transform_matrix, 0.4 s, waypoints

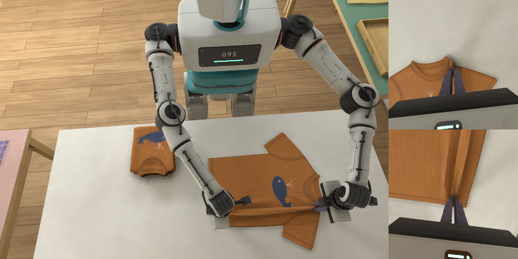R 616 -52 20, 1 0 -100, 100 4 1, 7. L 602 326 20, 0 0 -100, 100 4 0, 6. Base. Camera 716 -94 1006, -42 -4 -90, 2 100 -5
right matrix: -0.038 0.999 0.009 0.616 0.999 0.038 0.002 -0.052 0.002 0.009 -1.000 0.020; gripper: 0.007
left matrix: -0.036 0.999 0.004 0.602 0.999 0.036 -0.002 0.326 -0.002 0.004 -1.000 0.020; gripper: 0.006
base: 0.000 0.000 0.000

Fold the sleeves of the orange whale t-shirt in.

right matrix: -0.036 0.999 0.002 0.616 0.999 0.036 -0.001 -0.053 -0.001 0.002 -1.000 0.055; gripper: 0.000
left matrix: -0.038 0.999 0.001 0.603 0.999 0.038 0.000 0.327 0.000 0.001 -1.000 0.055; gripper: 0.001
